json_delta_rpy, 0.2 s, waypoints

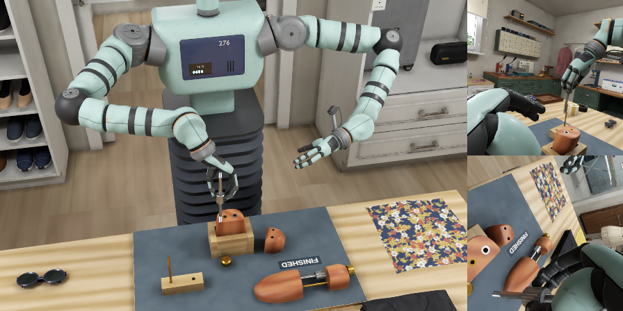R 462 -46 251, 37 -18 -91, 15 98 -13, 14, tips 13 27 104, 20 52 105, 6 55 105. L 328 202 232, -21 -85 -48, -89 37 -28, 81, tips 13 10 103, 18 -89 104, 3 -89 105. Base. Camera 1423 -168 1153, -77 13 -62, 17 98 -1

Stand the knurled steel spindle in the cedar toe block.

{"right": {"position": {"x": -39.0, "y": 43.5, "z": -16.0}, "rotation": {"roll": 1.7, "pitch": -0.7, "yaw": 16.1}, "grip": 0.00, "thumb": {"thumb_x": 1.3, "thumb_y": 20.5, "thumb_z": -8.0}, "index": {"index_x": -2.0, "index_y": -8.6, "index_z": -2.8}, "middle": {"middle_x": -0.2, "middle_y": -11.1, "middle_z": -5.0}}, "left": {"position": {"x": 0.5, "y": 0.4, "z": 0.2}}, "base": {"forward": 0.5, "left": 0.8, "turn_left": 0.0}}
